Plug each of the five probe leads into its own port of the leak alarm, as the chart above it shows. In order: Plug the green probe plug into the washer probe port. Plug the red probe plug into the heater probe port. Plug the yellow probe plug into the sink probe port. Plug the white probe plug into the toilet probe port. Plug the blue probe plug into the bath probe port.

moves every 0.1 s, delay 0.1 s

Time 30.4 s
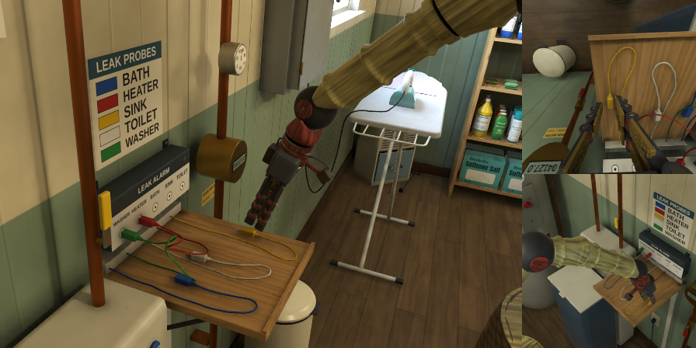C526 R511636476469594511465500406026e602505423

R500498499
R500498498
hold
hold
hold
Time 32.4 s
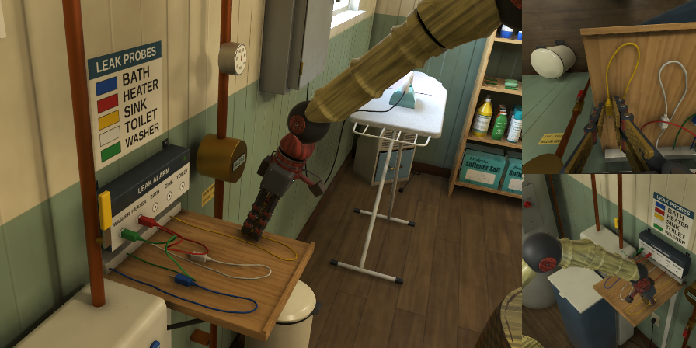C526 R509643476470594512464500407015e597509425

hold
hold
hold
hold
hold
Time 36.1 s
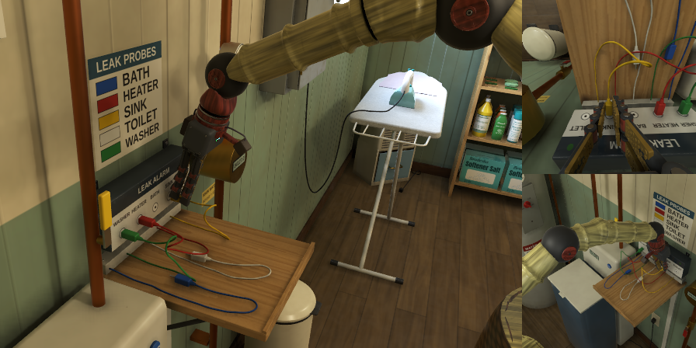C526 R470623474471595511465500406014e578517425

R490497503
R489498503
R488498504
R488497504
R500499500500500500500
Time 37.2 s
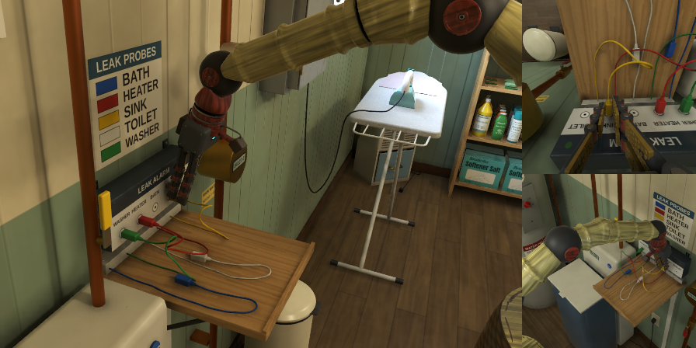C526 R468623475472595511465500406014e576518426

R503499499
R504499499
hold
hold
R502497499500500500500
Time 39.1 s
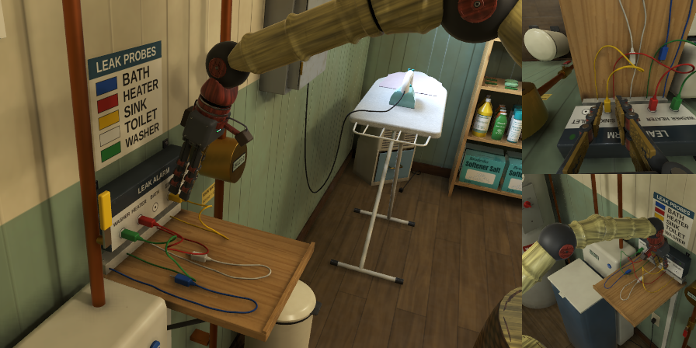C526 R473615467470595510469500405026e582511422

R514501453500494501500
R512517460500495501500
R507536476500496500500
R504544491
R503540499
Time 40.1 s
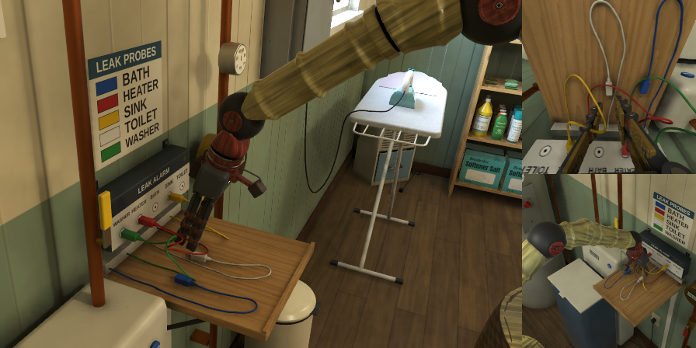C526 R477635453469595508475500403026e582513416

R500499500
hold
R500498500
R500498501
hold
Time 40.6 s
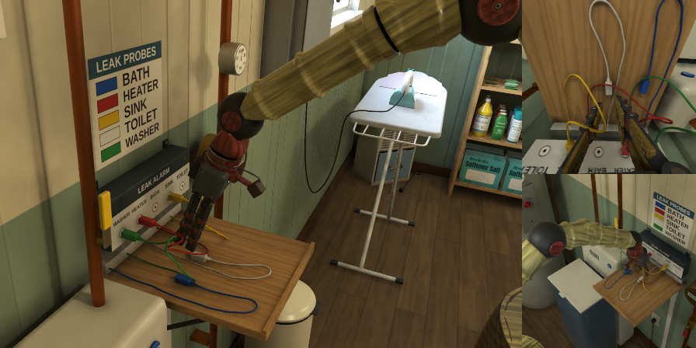C526 R477635453469595508475500403026e582513417

hold
hold
R502508499
R505517499500501501500
R514518497
R522510495
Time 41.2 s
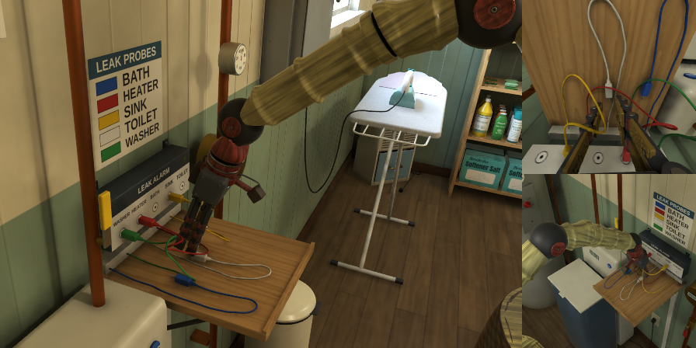C526 R479641452469595508474500403026e581515417

R523503495
R518500496
R509500498
hold
hold
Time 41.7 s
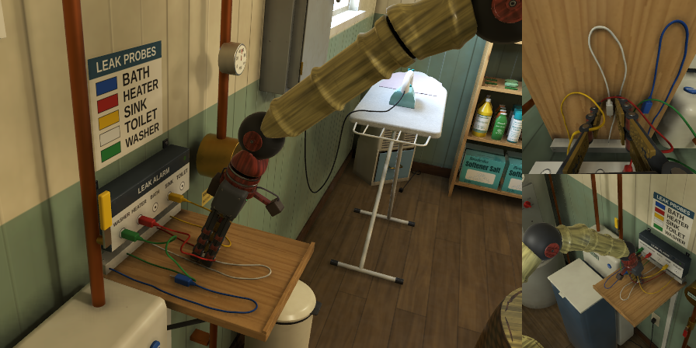C526 R486642450468594509474500403026e585512416

R501499500500500500474
hold
hold
hold
hold
hold
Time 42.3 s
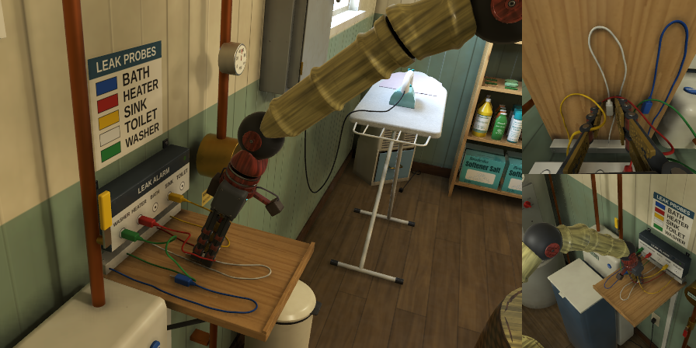C526 R485643450468594508474500403016e585512416

hold
hold
hold
hold
hold
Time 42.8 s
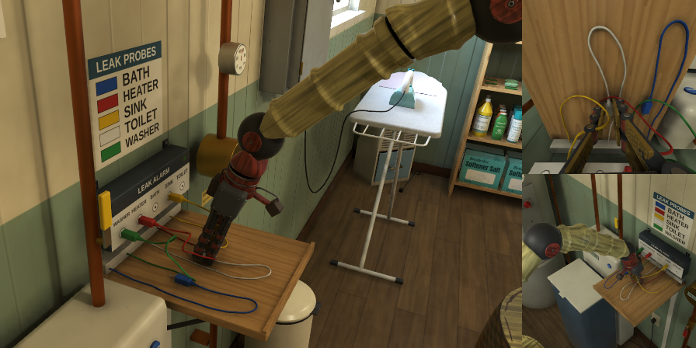C526 R485643450468594509474500403014e585512416

hold
hold
hold
R502498501
hold
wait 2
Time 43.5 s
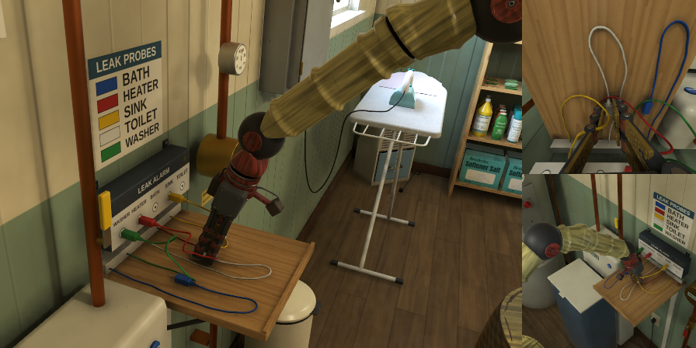C526 R486643451468594508474500403014e585512416

R495488499
R489477498
R485463499
R486456499
R488449500
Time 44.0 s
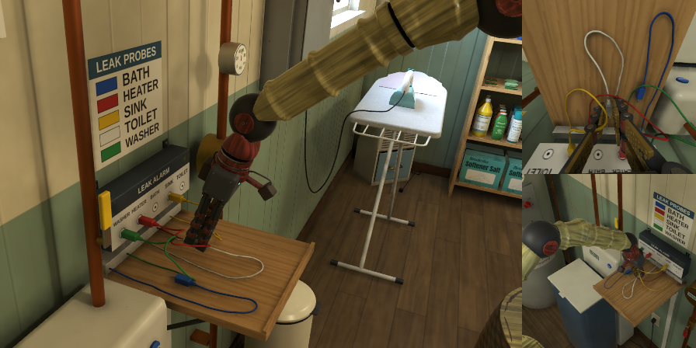C526 R479627450468594509474500403014e587508414

R494450502
R499458515500501500500
R502467530500502500500
R504482543500504500500
R505494549500504500500
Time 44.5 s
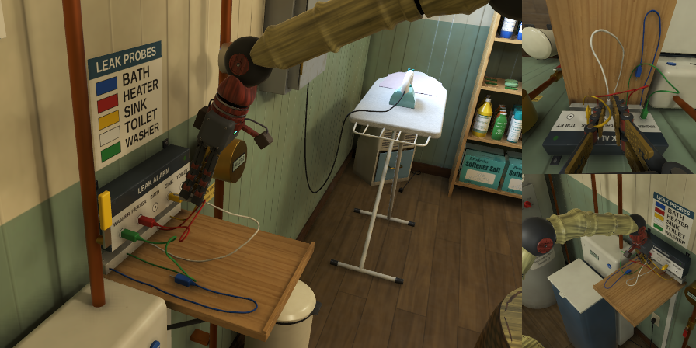C526 R479611464469595509471499404014e590504417

R506501551501504500500
R505503549501504500500
R502515540501504500500
R499524530501503500500
R498523517
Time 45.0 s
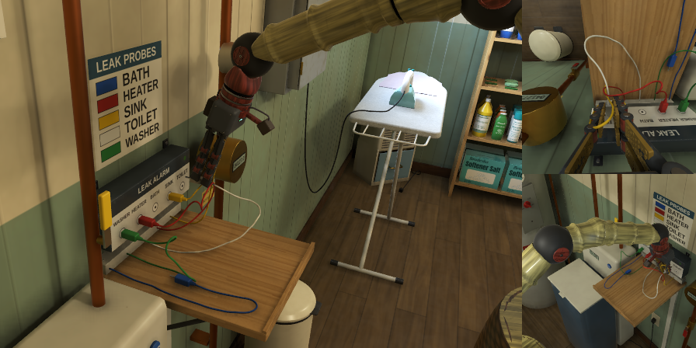C526 R479619484469595510466498406014e586511428

R499516508
R500508503
hold
hold
hold
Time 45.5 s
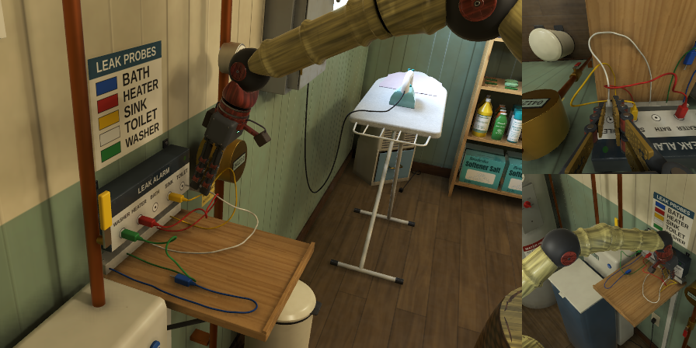C526 R479623486469595511465500406014e584514430

hold
hold
R501499497
R501499496
hold
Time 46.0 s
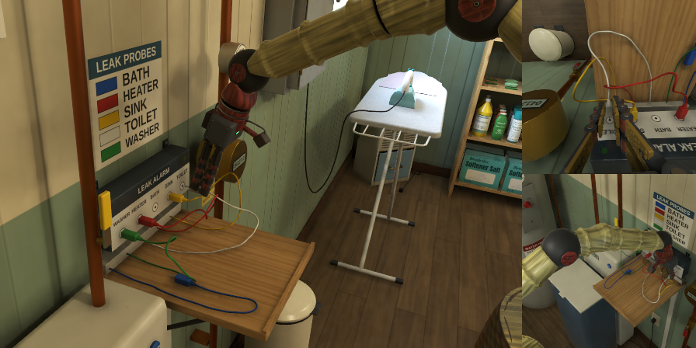C526 R479623485469595511465500406014e583514430

hold
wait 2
R500498500
R498498501
R496498501
R495498501
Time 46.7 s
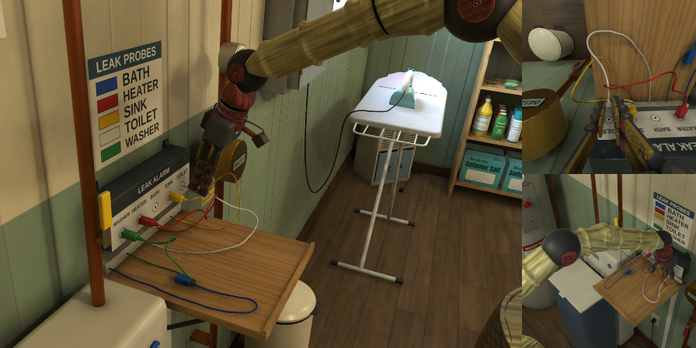C526 R477623486470595511465500406014e583515430

R495497501
R495497501501500501500
R494498501
R494497501
R493497501
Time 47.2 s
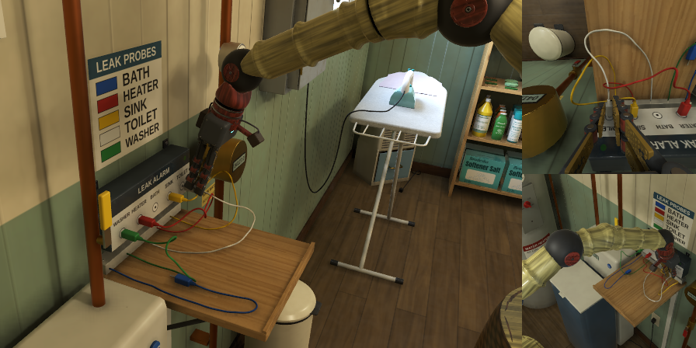C526 R475623487470595511465500406014e581516431

R493497501
R491498502
R489498502
R489498502
R489497502
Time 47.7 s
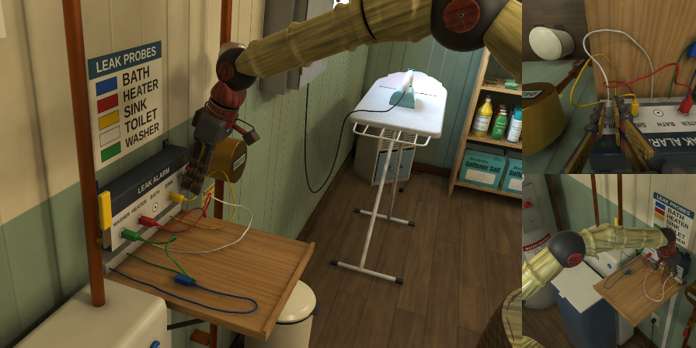C526 R474623487471595511465500406014e578519432

R487497503
R499499500500500500500
R500498499501500502500
hold
hold
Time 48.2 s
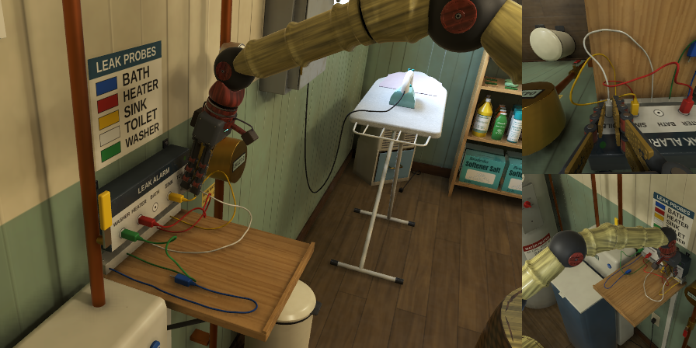C526 R474624487472595511465501406014e578518431

hold
hold
R501496498500500503500
R503496497
R503496497
hold
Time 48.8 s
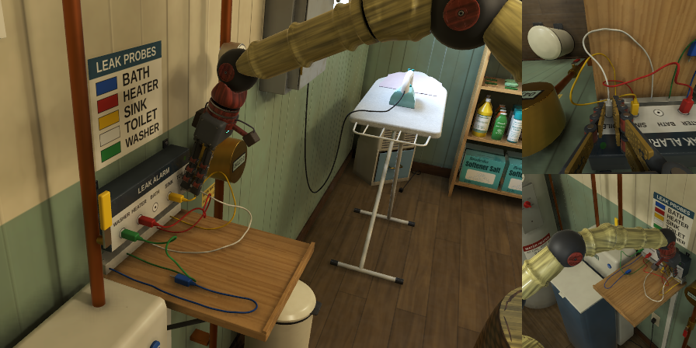C526 R474624487470595512465500406014e580517431

hold
hold
hold
R502497498500500500500
hold
hold
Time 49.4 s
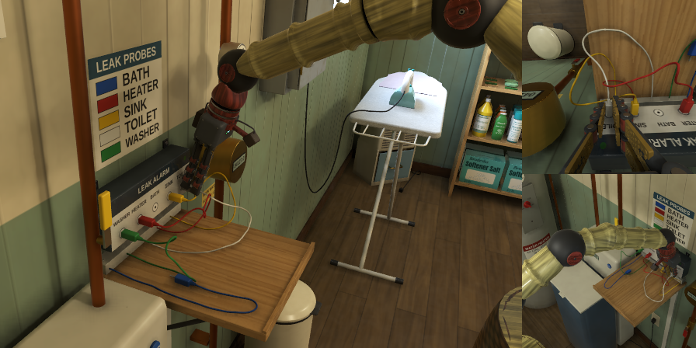C526 R474624487470595512464500407014e580517431

hold
R502498498500500500512
hold
hold
hold
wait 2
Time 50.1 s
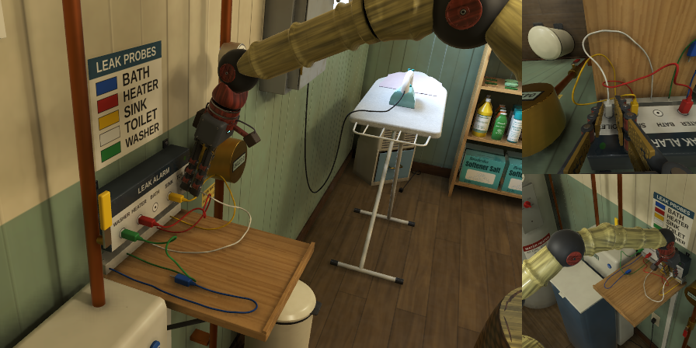C526 R474624487470595512464500407026e580517431

R502494499
R505482497500499501500
R508474489
R509475473
R508483458500501500500
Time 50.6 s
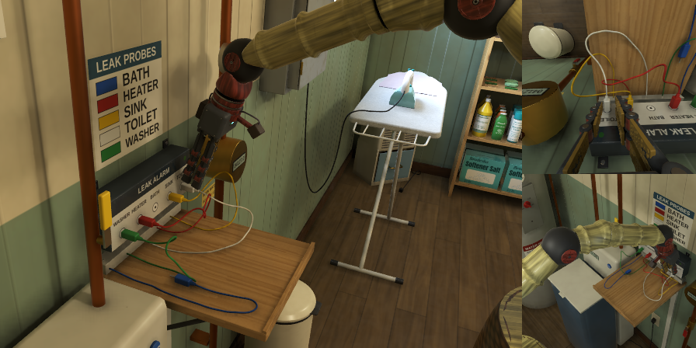C526 R477615480468594512465500406026e584511427

R506491451
R505497449500502500500
R505499448
R506498448500501500500
R506498449500501500500
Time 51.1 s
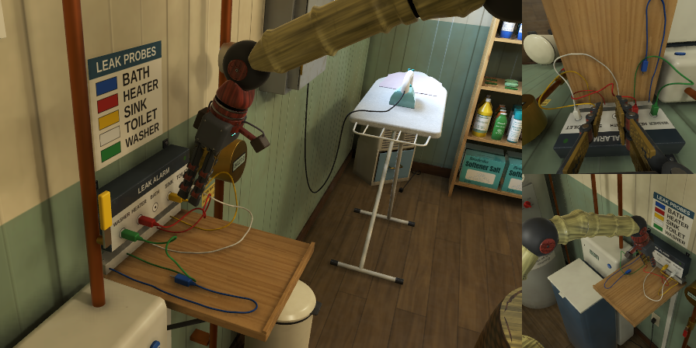C526 R478614455468594513463501407026e590504413

R506505452
R504517460499501500500
R503532471499501500500
R501543484
R499541490
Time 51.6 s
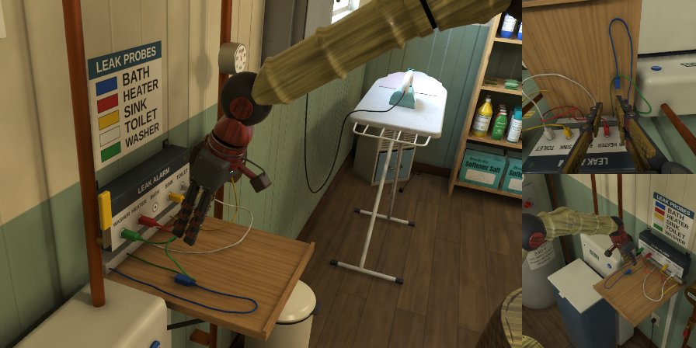C526 R479629436469594514461501408026e587506406

R497529488
R496514486
R498504490
hold
hold
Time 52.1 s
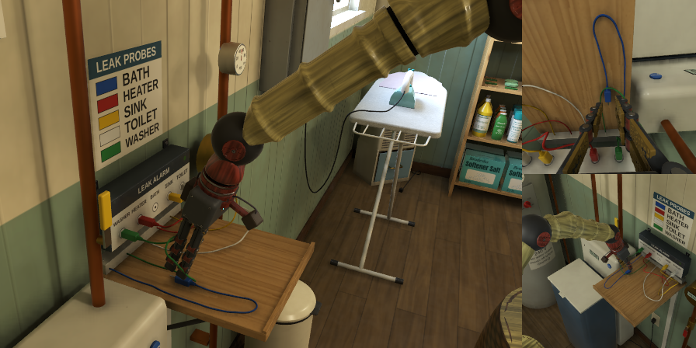C526 R477635431469594514461501408026e583510405

hold
hold
hold
R502498502
R502498504
R502498504
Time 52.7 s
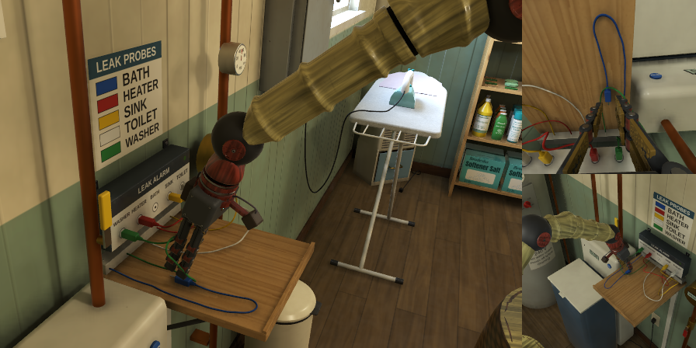C526 R477635432469594514461500408026e583510405

hold
hold
hold
R501505500500499501500
R502511500500498501500
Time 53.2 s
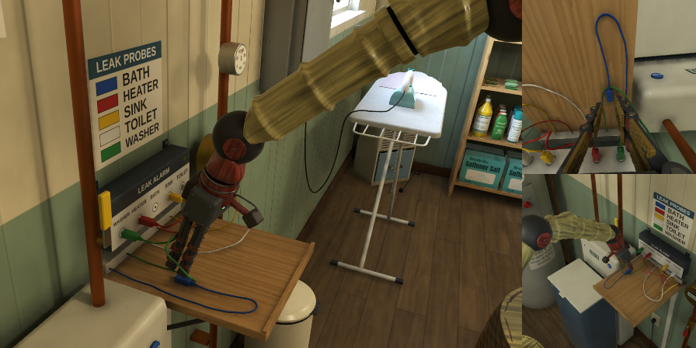C526 R477636432468594513462500408026e583510405

R504516499500498500500
R506513499
R509509498
R510503498
R507499498
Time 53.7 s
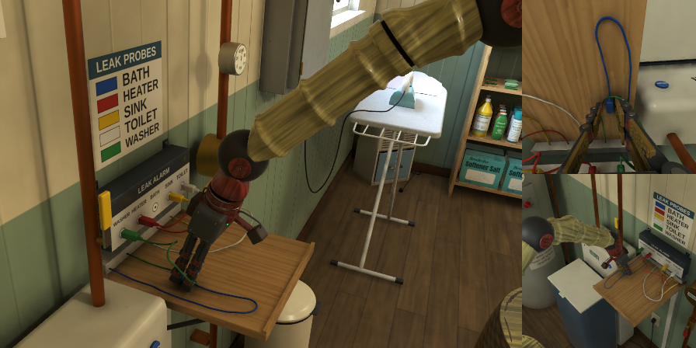C526 R480643431468594513463500407026e583511406

hold
hold
R500499501500500500474
hold
hold
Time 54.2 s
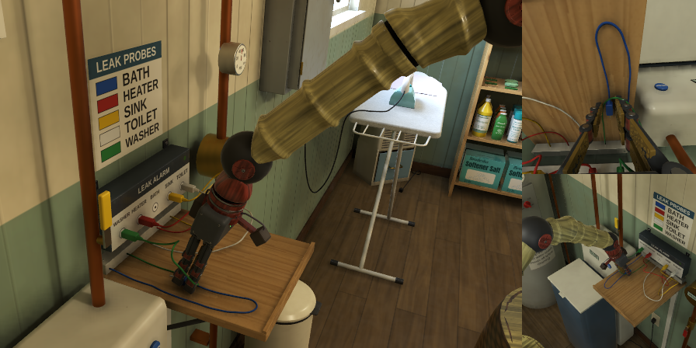C526 R480643431468594513463500407023e583511405

hold
hold
hold
hold
hold
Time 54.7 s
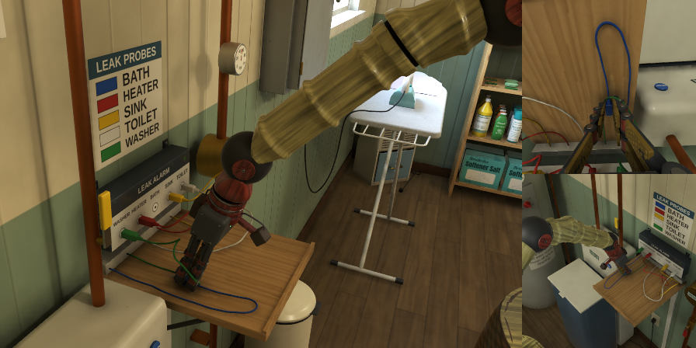C526 R480643431468594513463500407014e583511405

hold
hold
R502489506
R501478512
R501465517
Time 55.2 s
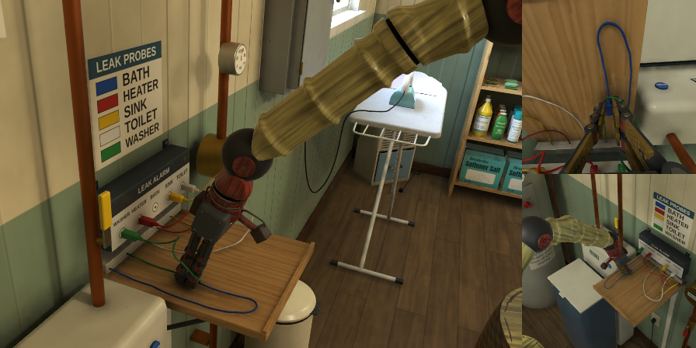C526 R480639433468594513463500407014e585510406

R501458518
R500453517
R499453515
R494458520
R489468528
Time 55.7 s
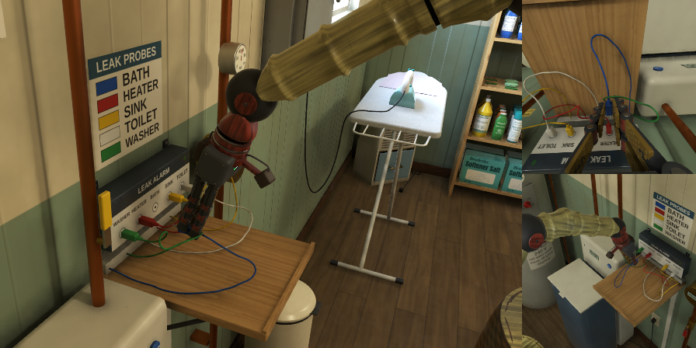C526 R479616442468594513463500407014e591502408

R483484536500499500500
R479499539
R481515533500499501500
R486523523
R493522512
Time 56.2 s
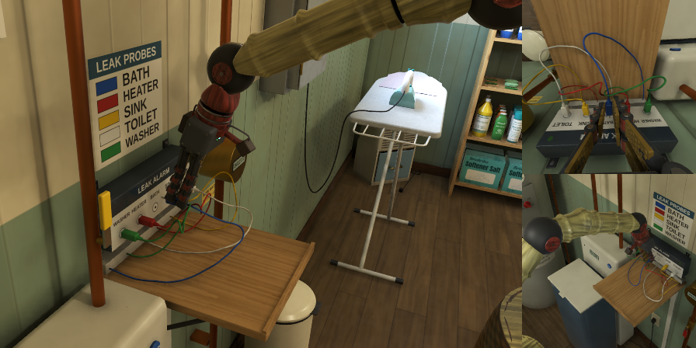C526 R470619459468594512465500406014e582510417

R498516504
R501507499
hold
hold
R501499500
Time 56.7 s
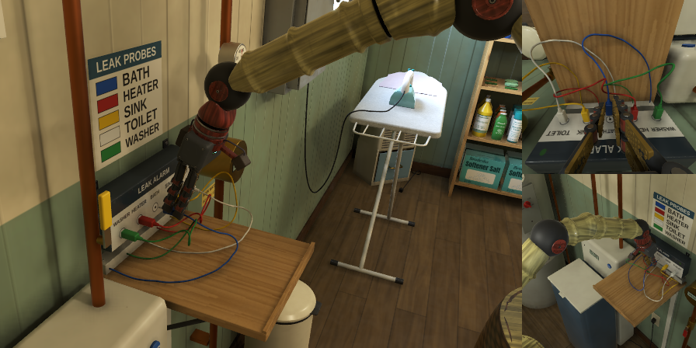C526 R469623460467594512465500406014e581512418

hold
hold
hold
R501498499
hold
hold
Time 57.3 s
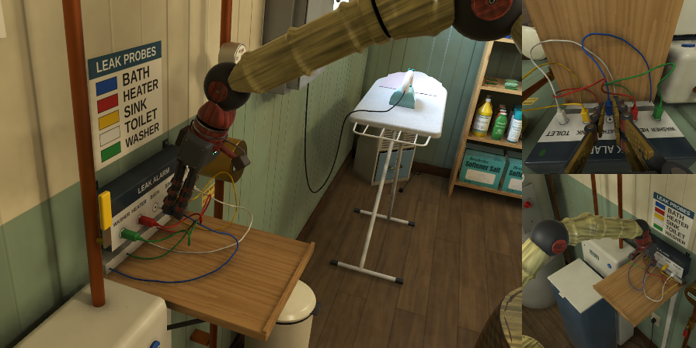C526 R469623460467594512465500406014e580512418

hold
R500498501
R499498501
R497498502
R496498502
R495498502
